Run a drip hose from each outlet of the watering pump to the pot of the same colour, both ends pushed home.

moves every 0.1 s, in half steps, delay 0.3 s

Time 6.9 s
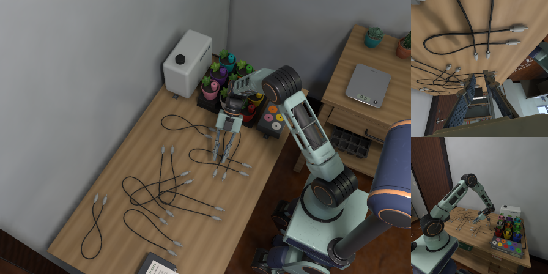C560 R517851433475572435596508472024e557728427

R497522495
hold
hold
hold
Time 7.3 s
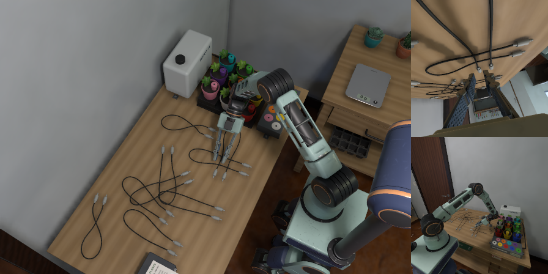C560 R517862436472566430593500462024e555744438

hold
R495506489
R490514478
R487520470498500501500
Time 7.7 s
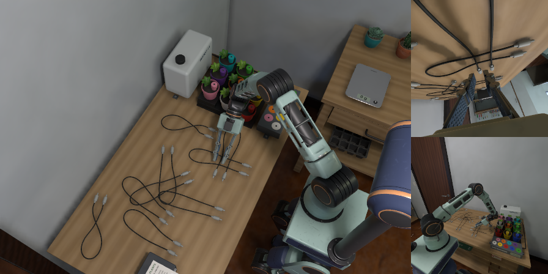C560 R517862436472566431593500462024e555744438

R488520472
R490520475
R492518481
R494514484
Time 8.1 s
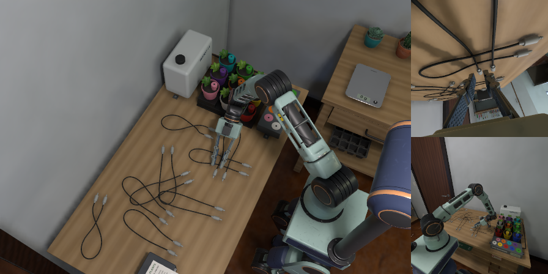C560 R515866432471566430593500462024e554745438

R494510487
R496506493
R499502498
hold
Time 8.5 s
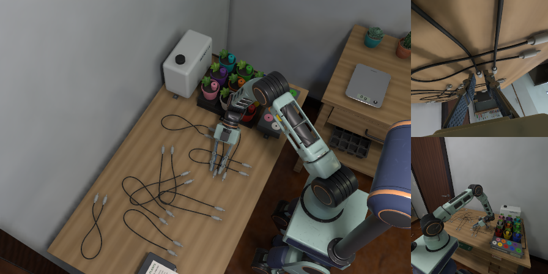C560 R513869428471565430593500462024e552747437

R500500500500500500476
R500500500
hold
hold
hold
